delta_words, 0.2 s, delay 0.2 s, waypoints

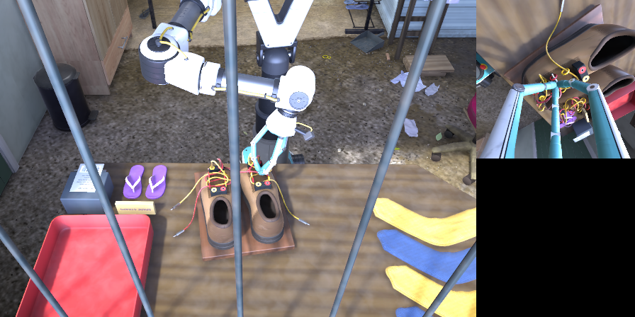R 51 918 834, -32 93 -17, -76 -36 -54, 0, tips 0 -4 199, 7 5 199, -6 3 199. Base. Camera 1835, -1 72 69, 100 2 0

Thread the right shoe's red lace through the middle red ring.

R right 2 down 3 near 1 tipaway 1 ccw 5 tipright 14 close 1t500506498i492495497m508496497 B500500500
